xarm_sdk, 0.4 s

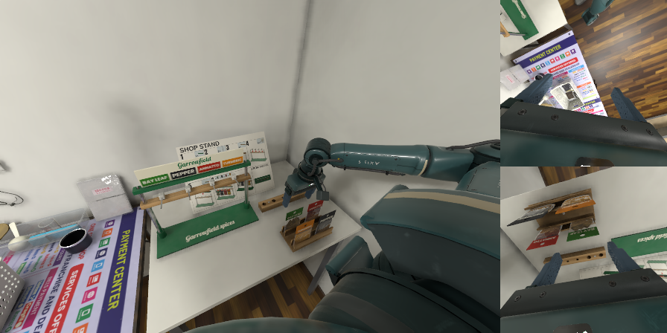R 341 -416 178, 16 -3 -99, 18 98 0, 86. L 334 319 554, 0 0 -100, -68 73 1, 110. Base. Head -35 35. Camera 99 -49 606, 67 -46 -58, -57 -82 0
right.set_servo_cartesian([340.7, -415.7, 178.3, -179.8, 9.4, 169.6])
right.set_gripper_position(663)
left.set_servo_cartesian([333.7, 318.8, 553.8, 179.7, 0.1, -136.8])
left.set_gripper_position(850)
base.move(0.0, 0.0, 0.0)
head.move(-34.8, 35.5)

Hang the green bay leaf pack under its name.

right.set_servo_cartesian([342.5, -416.2, 177.2, -179.8, 9.3, 169.6])
left.set_servo_cartesian([336.7, 318.4, 552.9, 179.6, 0.0, -136.8])
base.move(-10.0, 1.9, 0.2)
head.move(-34.6, 35.4)
